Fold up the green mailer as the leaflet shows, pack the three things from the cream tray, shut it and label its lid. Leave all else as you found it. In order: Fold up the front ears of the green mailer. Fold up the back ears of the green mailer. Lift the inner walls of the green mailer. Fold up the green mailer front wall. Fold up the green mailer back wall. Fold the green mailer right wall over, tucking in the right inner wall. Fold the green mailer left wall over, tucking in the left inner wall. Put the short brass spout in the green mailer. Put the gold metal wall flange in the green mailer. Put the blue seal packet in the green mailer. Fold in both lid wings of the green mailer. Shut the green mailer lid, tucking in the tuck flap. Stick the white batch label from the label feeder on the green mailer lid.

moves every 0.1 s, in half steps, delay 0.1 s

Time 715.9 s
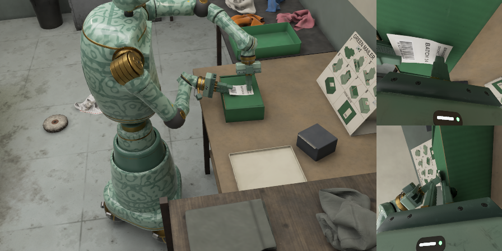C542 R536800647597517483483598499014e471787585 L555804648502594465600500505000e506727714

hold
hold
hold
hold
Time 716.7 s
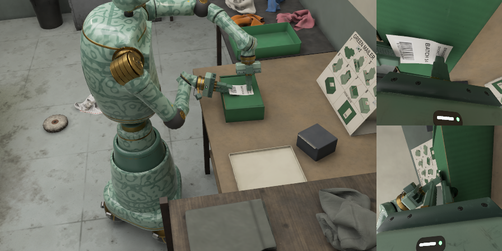C542 R535799646597517483483598499014e471787585 L555804648502594465600500505000e506727714

hold
R503500500
R503500500e507496501
hold
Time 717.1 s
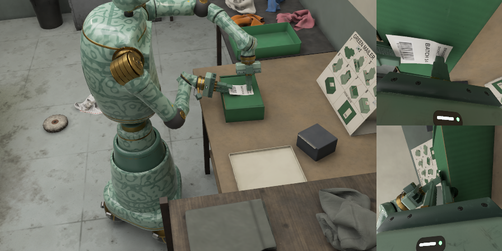C542 R536799647597517483483598499014e471787585 L555804648502594465600500505000e506727714

R497500500
R475496502
R454492498500496503500 L498510499
R468490463504484511500 L496492499
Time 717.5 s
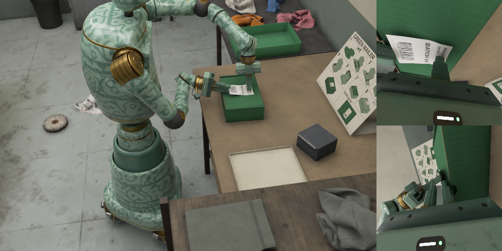C542 R532799647597517483482598499014e471788585 L555804648502594465600500505000e506727714

R496488424506472518500e522482370 L488474498
R517484402506472524500e533458348 L475466495
R525484398504478527500e528444357 L456474497500498500528
R536482400503488528500e520438379 L446492499
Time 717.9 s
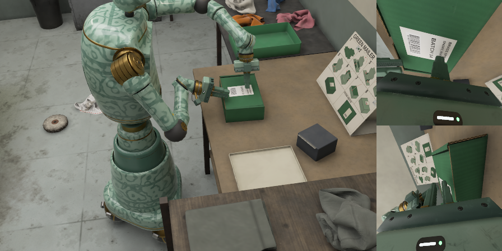C542 R532796632595531501469595498014e472785563 L552800647502594466600500506000e506724717

R545480399501496527500e515438398 L445508501
R549478400499500526500e512436411 L460520498
R548478402498500527540e510432420 L474526499
R547476412498500527540e509430432 L488528498
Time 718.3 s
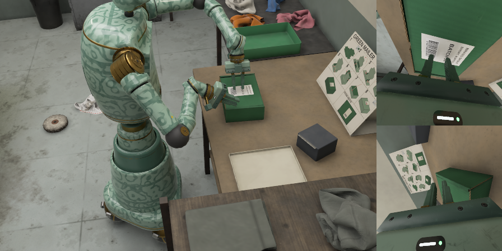C542 R541792611587548505452587497015e476772540 L542802647503594465600500506028e505721722

R545478421498502527540 L494528501
R534482440501502521516 L497518500
R522488461501500514500 L499508502
R513494482499500507500 L498478506
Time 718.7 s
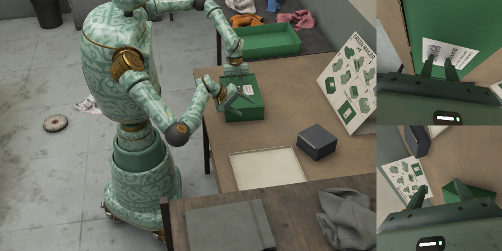C542 R549788597578562504438578497070e477759529 L541805647503594465600499506028e504723722

L494444516502502501540
R500498500 L490424544500502500540
L483430574500500500534
L480446596e459460583
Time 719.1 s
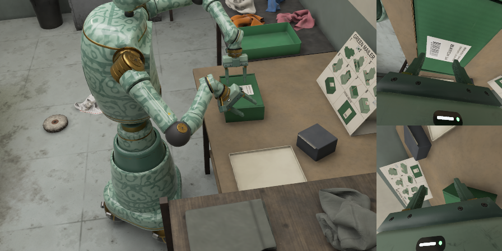C542 R550788595577564504436577496070e478757527 L540794653503594466600499506068e503717727

L478458604
L476462607
L474464606
L477470593
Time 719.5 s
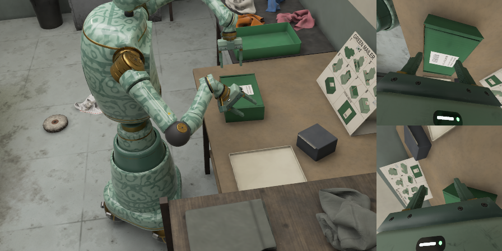C542 R550788595577564504436577496070e477757527 L535785674503594465600499506080e493711745

L483476574
L490486541
hold
hold
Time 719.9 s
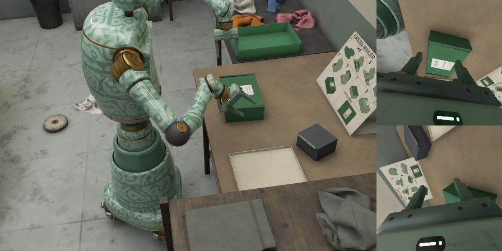C542 R550788595577564504436577496070e477757527 L532781687503594465600499506080e483710756

hold
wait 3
R497500500
hold
hold
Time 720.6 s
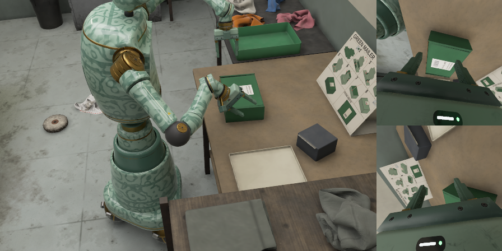C542 R550788595577564504436577496070e477757527 L532781687502594466600500506080e483710756

hold
hold
hold
hold
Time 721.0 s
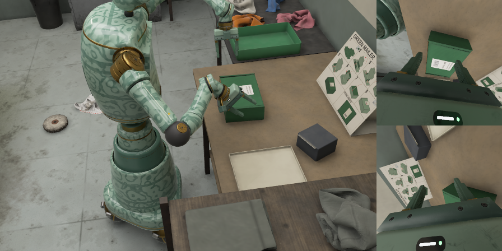C542 R550788595577564504436577496070e477757527 L532781687502594466600500506080e483710756

hold
hold
hold
hold
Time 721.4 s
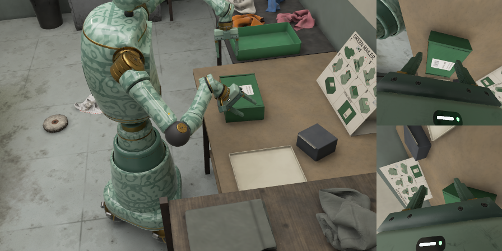C542 R550788595577564504436577496070e477757527 L532781687502594466600500506080e483710756

done
